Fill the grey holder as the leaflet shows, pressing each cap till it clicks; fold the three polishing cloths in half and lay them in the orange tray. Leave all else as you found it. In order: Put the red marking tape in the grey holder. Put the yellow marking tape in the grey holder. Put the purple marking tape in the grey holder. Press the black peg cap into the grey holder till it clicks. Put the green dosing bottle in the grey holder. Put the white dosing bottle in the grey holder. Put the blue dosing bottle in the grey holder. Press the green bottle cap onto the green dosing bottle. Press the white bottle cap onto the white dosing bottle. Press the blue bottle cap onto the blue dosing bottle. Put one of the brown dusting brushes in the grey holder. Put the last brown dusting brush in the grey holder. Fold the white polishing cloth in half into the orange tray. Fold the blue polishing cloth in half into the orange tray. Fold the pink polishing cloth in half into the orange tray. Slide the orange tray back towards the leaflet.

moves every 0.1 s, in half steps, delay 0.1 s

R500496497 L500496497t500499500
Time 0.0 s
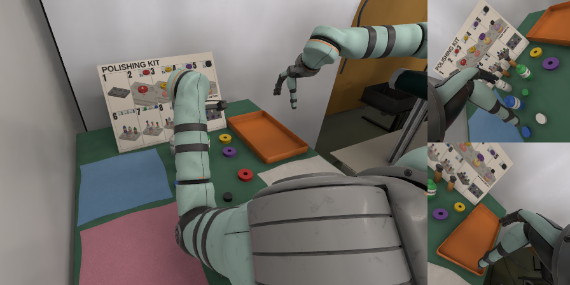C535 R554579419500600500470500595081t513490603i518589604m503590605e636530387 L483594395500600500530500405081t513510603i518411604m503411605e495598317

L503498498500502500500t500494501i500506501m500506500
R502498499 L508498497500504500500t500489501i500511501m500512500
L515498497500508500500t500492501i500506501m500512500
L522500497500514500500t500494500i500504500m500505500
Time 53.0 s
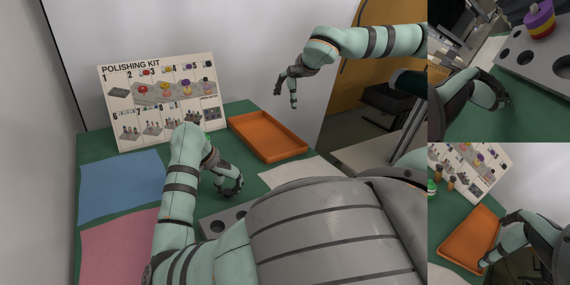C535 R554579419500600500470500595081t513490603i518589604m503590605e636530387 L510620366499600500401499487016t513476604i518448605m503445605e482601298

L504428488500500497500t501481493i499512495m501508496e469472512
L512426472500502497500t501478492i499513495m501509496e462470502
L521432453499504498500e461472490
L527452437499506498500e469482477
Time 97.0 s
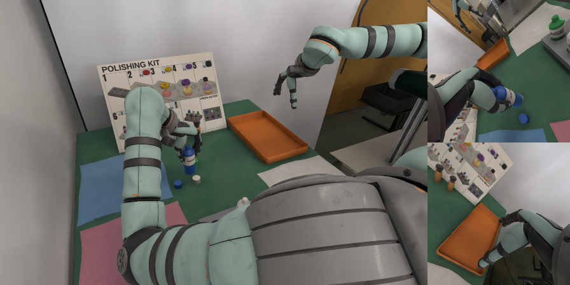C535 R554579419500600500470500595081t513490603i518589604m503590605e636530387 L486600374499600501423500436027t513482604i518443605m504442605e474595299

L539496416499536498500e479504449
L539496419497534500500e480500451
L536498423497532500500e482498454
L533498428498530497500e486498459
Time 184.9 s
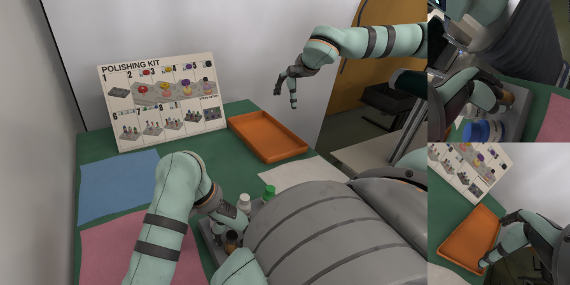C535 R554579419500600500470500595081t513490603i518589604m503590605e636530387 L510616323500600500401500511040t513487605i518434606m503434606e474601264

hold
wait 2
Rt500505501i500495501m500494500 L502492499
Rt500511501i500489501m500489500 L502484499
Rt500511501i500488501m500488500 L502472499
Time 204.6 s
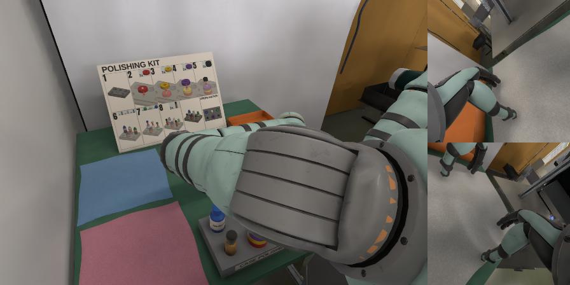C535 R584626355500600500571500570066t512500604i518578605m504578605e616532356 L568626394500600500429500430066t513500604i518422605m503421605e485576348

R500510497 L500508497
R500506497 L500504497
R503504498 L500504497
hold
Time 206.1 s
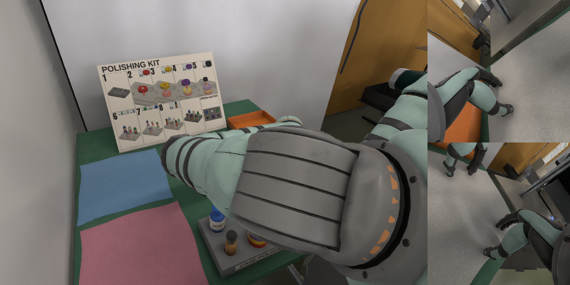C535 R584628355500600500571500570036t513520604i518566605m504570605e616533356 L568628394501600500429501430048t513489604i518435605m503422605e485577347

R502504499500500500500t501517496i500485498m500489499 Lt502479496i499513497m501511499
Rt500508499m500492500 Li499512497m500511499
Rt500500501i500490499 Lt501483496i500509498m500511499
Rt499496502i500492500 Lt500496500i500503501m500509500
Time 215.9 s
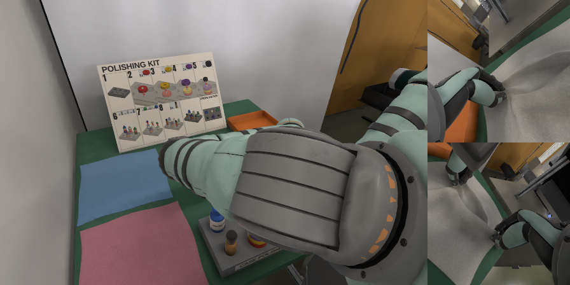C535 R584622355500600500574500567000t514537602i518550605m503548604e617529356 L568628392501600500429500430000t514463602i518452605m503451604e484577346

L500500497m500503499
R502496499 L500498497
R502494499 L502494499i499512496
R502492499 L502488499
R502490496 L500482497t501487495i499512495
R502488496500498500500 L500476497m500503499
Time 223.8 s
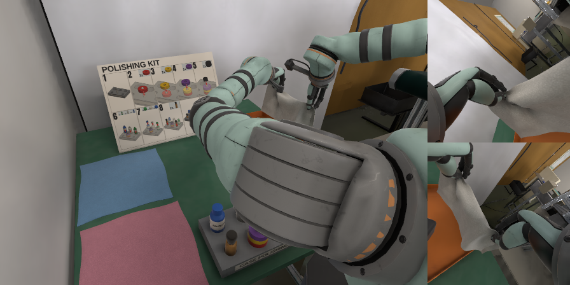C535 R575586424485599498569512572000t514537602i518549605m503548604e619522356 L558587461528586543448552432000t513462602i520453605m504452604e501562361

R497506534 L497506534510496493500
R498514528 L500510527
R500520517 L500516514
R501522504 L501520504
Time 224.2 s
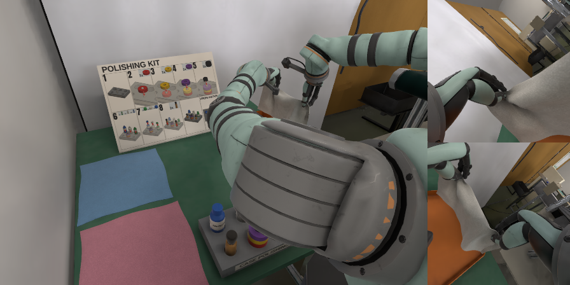C535 R574590430484599498568512572000t514537602i518549605m503548604e613530355 L557591467530584546450555433000t513462602i520453605m504452604e510563362

R500520497 L502518499
R502516496 L504516495
R504514495 L503512493
R504512495 L503508493
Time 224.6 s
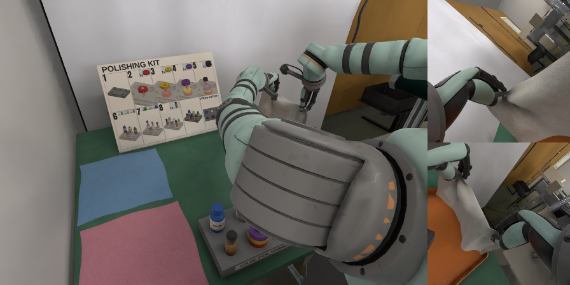C535 R574594430484599499568512572000t514537602i518549605m503548604e612534355 L557595468530584546450555433000t513462602i520453605m504452604e514564362

R502506496 L501504494
R502502496
L500496493
hold
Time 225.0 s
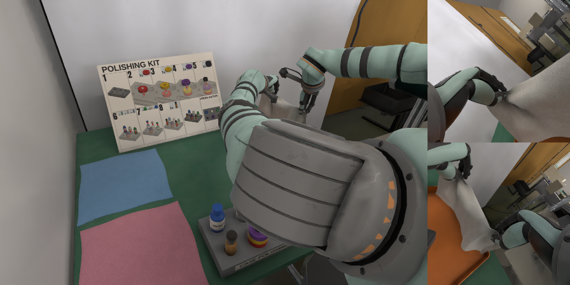C535 R574596431484599499568512572000t514537602i518549605m503548604e611535355 L557596468529584546450555433000t513462602i520453605m504452604e514564362

L503494493
hold
hold
hold
R504496492
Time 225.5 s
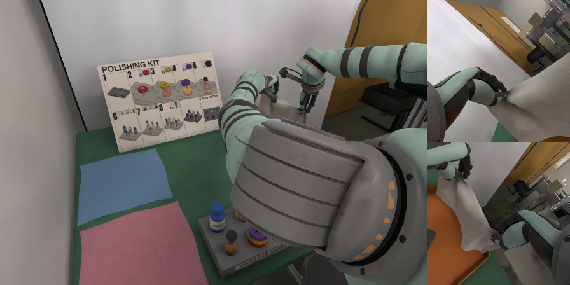C535 R574596431484599499568512572000t514537602i518549605m503548604e611535355 L557596468529584546450555433000t513462602i520453605m504452604e515564362

R506496491
hold
hold
hold
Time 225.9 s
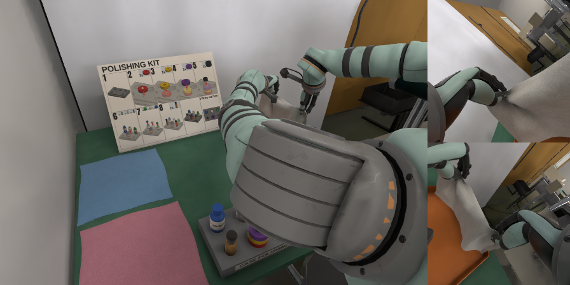C535 R575596430484599499568512572000t514537602i518549605m503548604e612534355 L557596468529584546450555433000t513462602i520453605m504452604e515564362

hold
hold
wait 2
R501498494 L501496492
R501500494 L500498493
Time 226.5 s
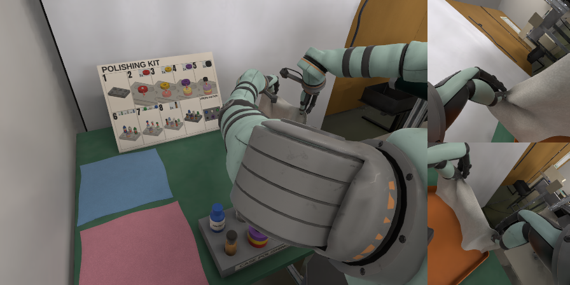C535 R574596430484599499568512572000t514537602i518549605m503548604e612534355 L557596468529584546450555433000t513462602i520453605m504452604e514565362

R500504493 L497502492
R500508493500502500500 L498504490
R497510492 L496508488
R494514492 L494512487
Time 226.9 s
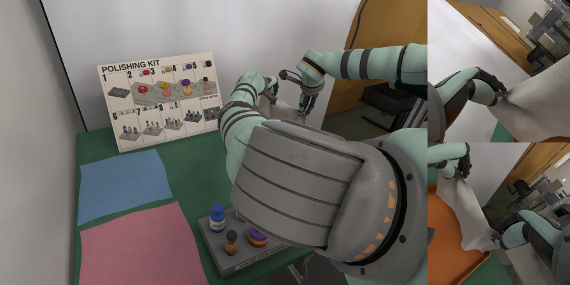C535 R574598430484599499569512572000t514537602i518549605m503548604e611536355 L556598467529584546450555433000t513462602i520453605m504452604e513566362

R489516488 L488512486498500501500
R485514486 L484510484497500502500
R481510487501498502500e489526491 L480508485496502505500
R479506483502498503500 L479506483493502507500
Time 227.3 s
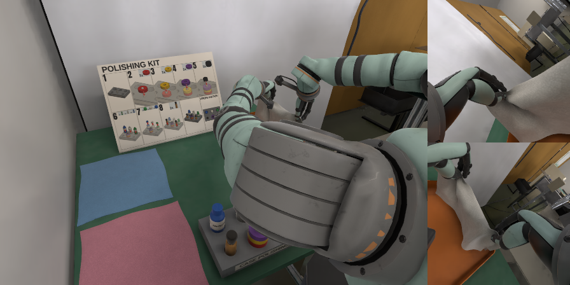C535 R570601428484599499568512572000t514537602i518549605m503548604e608540353 L553602465528585545449553432000t513462602i520453605m504452604e510568360

R480506482505498504500 L479504483493500507500
R480506485505498504500 L477504484495500506500
R480508485502498503500e488520494 L477506484493502507500
R480510485502498503500 L480508485493502507500
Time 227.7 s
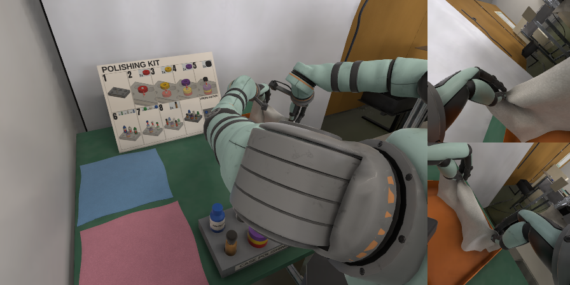C535 R564604425481598501567512574000t514537602i518549605m503548604e607542353 L547604463524589539445546430000t513462602i520453605m504452604e505568359

R482514485505498504500 L481510487493502507500
R482516485505498504500 L482512485493502507500
R484516487504498502500 L485514486495500506500
R485514486502498503500 L484514487495500506500
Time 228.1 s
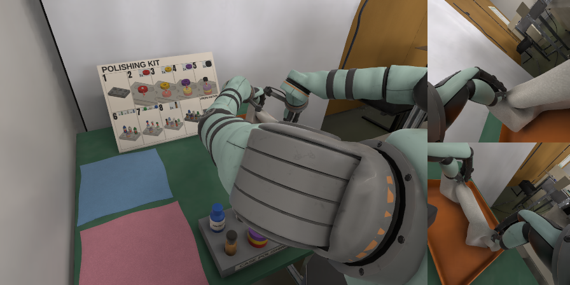C535 R560608423479598504566511575000t514537602i518549605m503548604e606544352 L543608461520591535443540428000t513462602i520453605m504452604e503569359

R485514486502498503500 L484512487493502505500
R488512489504498502500 L488510489493500505500
R491508491 L491506491496500505500
R494504492501500502500 L493502493498500504500
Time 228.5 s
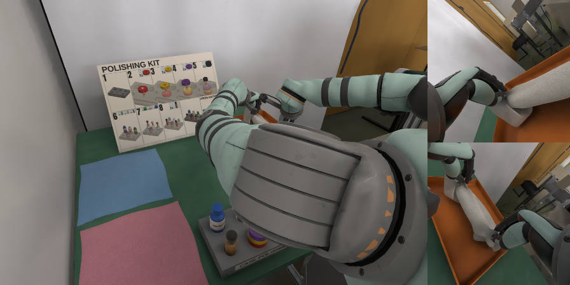C535 R556611422478597505564510576000t514537602i518549605m503548604e604547351 L539611459516594531441534427000t513462602i520453605m504452604e502569359

R498502494501500502500 L494500492
R501500494 L499500491
L501498494
hold
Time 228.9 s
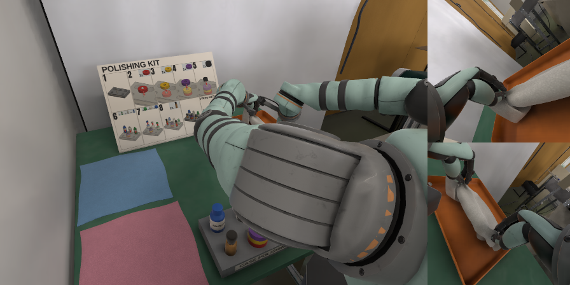C535 R555613421477597506564510576000t514537602i518549605m503548604e603548351 L538613459515594530441533427000t513462602i520453605m504452604e502569358

R504496495
hold
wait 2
L503494493
L504494492
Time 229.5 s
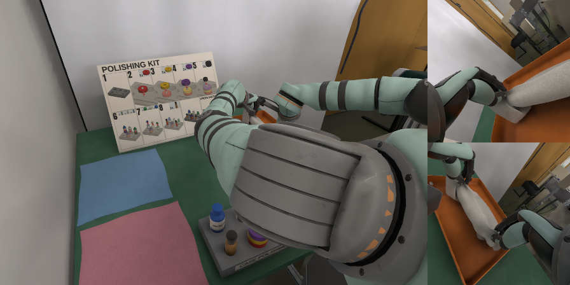C535 R555613421477597506564510576000t514537602i518549605m503548604e603548351 L538613459515594530441533427000t513462602i520453605m504452604e501569358

hold
hold
hold
R501498494501500502500 L501496494498500501500
L500498493
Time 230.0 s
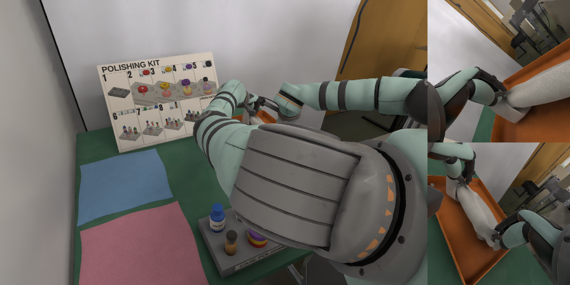C535 R555613421477597506564511576000t514537602i518549605m503548604e603548351 L538613458515594530441533427000t513462602i520453605m504452604e501569358

R498502494502500503500 L497500492500502503500
R494506492502498506500 L494504492498502504500
R493508490502498506500 L491506491496500505500
R492510489503500508500 L489508491496500505500
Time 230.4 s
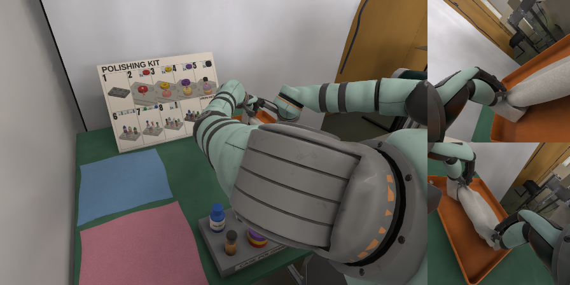C535 R553615420474596507563512577000t514537602i518549605m503548604e604548351 L536614457513595528439530426000t513462602i520453605m504452604e501569358

R489512488501498509500 L488510489496500505500
R488512489501498509500 L488512489493500505500
R489514491503498508500 L488512489495502506500
R490514490504498509500 L489512488495502506500
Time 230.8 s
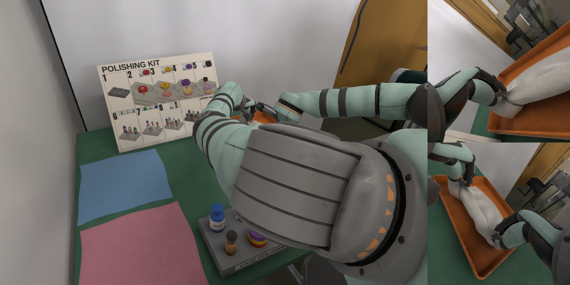C535 R550618419468594508561514578000t514537602i518549605m503548604e605551351 L533618456510597524438525426000t513462602i520453605m504452604e501569358

R490514490504498509500 L488514489495500506500
R493514490503500508500 L490512490496500505500
R493514490502500506500 L493512490498500504500
R494510492502498506500 L494510492497500502500
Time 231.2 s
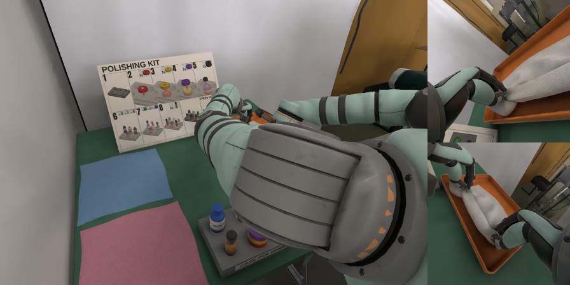C535 R547622418463592510560516578000t514537602i518549605m503548604e606553351 L530622455507598521437520425000t513462602i520453605m504452604e502569358

R497508495 L494506492497500502500
R499506496501500504500 L495502493498500504500
R499502496 L498500494
R501498494 L501498494
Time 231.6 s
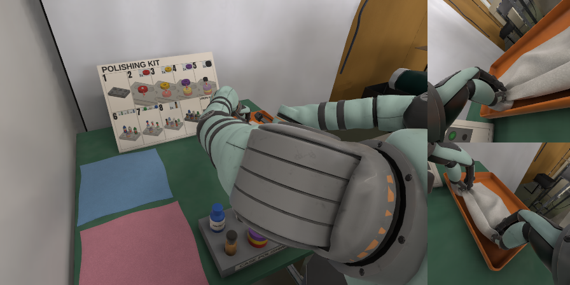C535 R546624417459591510559518579000t514537602i518549605m503548604e606555350 L529624454505598519436518425000t513462602i520453605m504452604e503569359

hold
R502496496 L501496494
hold
hold
hold
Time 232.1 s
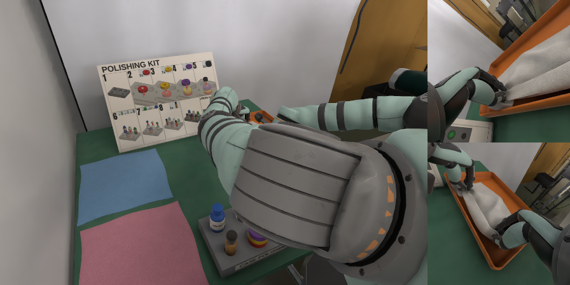C535 R546625417459591510559518579000t514537602i518549605m503548604e605555350 L529624454505598519436518425000t513462602i520453605m504452604e504569359

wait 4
R503494498 L504492495
R504490499 L504488495502500499500
R507486500500500497500 L507484495503500498500
R512482499 L509482496505500497500
R514478500498502497500 L512478499505500494500
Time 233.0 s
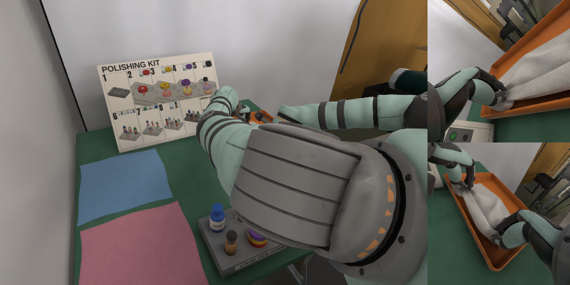C535 R547622418461591510559517579000t514537602i518549605m503548604e606554351 L530622455506598521437520425000t513462602i520453605m504452604e502570358

R517474503497502495500 L514472500505500494500
R518468505498502494500 L517466500507498493500
R521462505498502494500 L520464503510498490500e492494499
R523460506497504492500 L522460504512498489500
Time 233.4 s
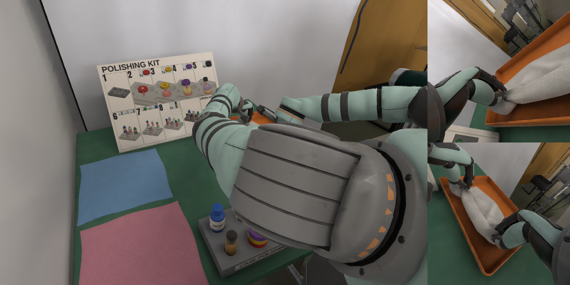C535 R550618419464593509561516577000t514537602i518549605m503548604e608549353 L533617456511596525438527426000t513462602i520453605m504452604e499569358

R525458507496504491500 L524458503512498489500
R527458508497504492500 L525458504510498490500
R529460509497502492500 L526460506510498490500
R529460509497502492500 L529460507510500490500
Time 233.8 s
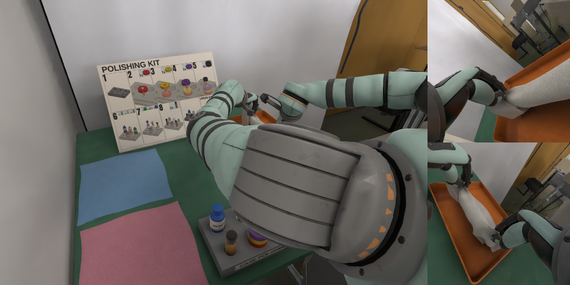C535 R556608422471595508564514575000t514537602i518549605m503548604e609543354 L539608459519592535443539428000t513462602i520453605m504452604e498569357

R531460510498502494500 L531460505510500490500
R530462508498502494500 L530462508510498490500
R530464508497504492500 L530462508510498490500
R531464510497504492500 L531466505509498491500
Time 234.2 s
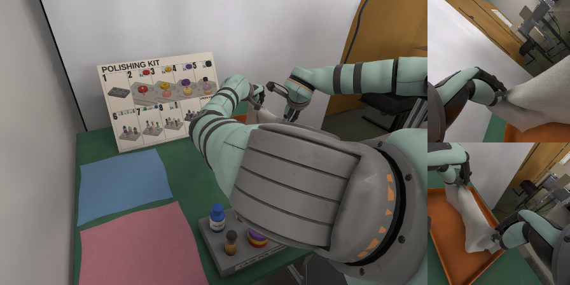C535 R562600424476597506567511574000t514537602i518549605m503548604e612537355 L545600462525588541446548431000t513462602i520453605m504452604e500568358

R530468508498502494500 L528470505509498491500
R529474509499502496500 L528474505507500493500
R527480508499502496500 L528478505505500494500
R526484506 L523482506
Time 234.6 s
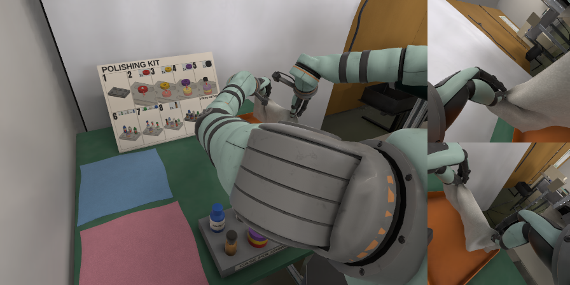C535 R567596427480598506568510572000t514537602i518549605m503548604e614534356 L551596464529584545449554433000t513462602i520453605m504452604e504568359

R522486504499500498500 L521484502503500498500
R517488503499500498500 L517488500503498498500
R514490502500500497500 L513488501503498498500
R510492500 L509490499
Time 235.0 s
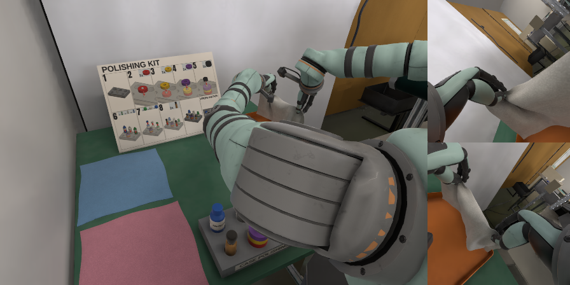C535 R571593429481598505569509572000t514537602i518549605m503548604e615533356 L555593466531583547451556434000t513462602i520453605m504452604e507567360

R508494497 L508492497503500500500
R505494497500502500500
hold
hold
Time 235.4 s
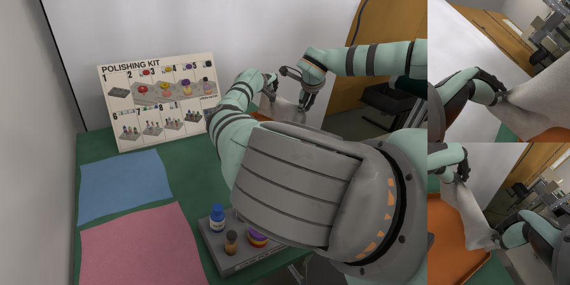C535 R572593429482598505569509572000t514537602i518550605m503548604e615532356 L556593466531582548451557434000t513462602i520453605m504452604e508567361

hold
hold
B500500499
B500500492
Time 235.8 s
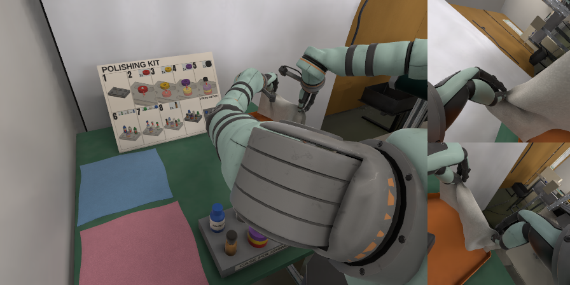C535 R572593429482598505569509572000t514537602i518550605m503548604e615532356 L556593466531582548451557434000t513462602i520453605m504452604e508567361

B500500485
L504496495500500500500 B500500485
hold
hold
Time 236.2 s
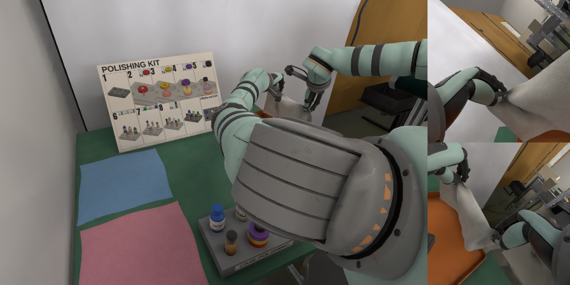C535 R578593429482598506572509569000t514537602i518550605m503548604e619532355 L563593467533582547449557436000t513462602i520453605m504452604e512567363

hold
hold
hold
hold
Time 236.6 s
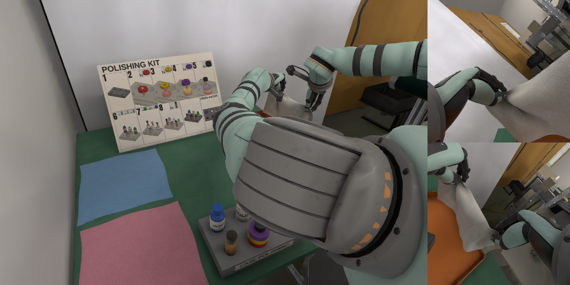C535 R578593429483598506572509569000t514537602i518550605m503548604e618532355 L563593467533582547449557436000t513462602i520453605m504452604e512567363

hold
hold
hold
hold
